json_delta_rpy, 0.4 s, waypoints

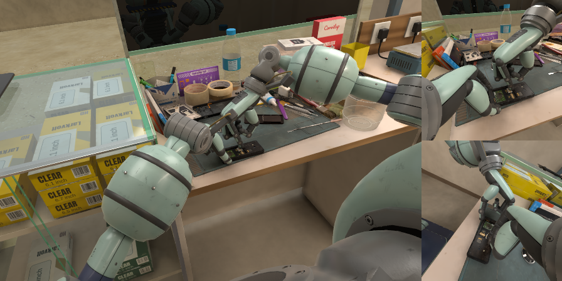R 571 19 20, -19 -1 -98, 4 100 -2, 0, tips 21 44 80, 17 47 124, 7 44 74, -10 40 66. L 557 74 16, 3 -49 -87, -100 -3 -1, 26, tips 17 -20 124, 14 -77 125, 6 -44 67, -10 -42 59. Camera 39 259 447, 78 -24 -58, -33 -94 -7

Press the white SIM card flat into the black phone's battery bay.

{"right": {"position": {"x": 3.9, "y": -21.8, "z": 45.2}, "rotation": {"roll": 0.0, "pitch": 0.1, "yaw": 0.0}, "thumb": {"thumb_x": 0.0, "thumb_y": 0.2, "thumb_z": -0.4}, "index": {"index_x": -0.1, "index_y": 1.6, "index_z": 0.3}, "middle": {"middle_x": 0.0, "middle_y": 0.0, "middle_z": -0.1}, "ring": {"ring_x": -0.1, "ring_y": 0.2, "ring_z": 0.2}}, "left": {"position": {"x": -1.6, "y": 0.4, "z": 2.9}, "rotation": {"roll": 0.0, "pitch": 0.4, "yaw": -0.1}, "grip": 0.30, "thumb": {"thumb_x": 0.0, "thumb_y": 2.6, "thumb_z": 0.1}, "index": {"index_x": -0.2, "index_y": -2.6, "index_z": 0.1}, "middle": {"middle_x": 0.0, "middle_y": 0.0, "middle_z": 0.1}, "ring": {"ring_x": -0.8, "ring_y": 0.2, "ring_z": -0.8}}}
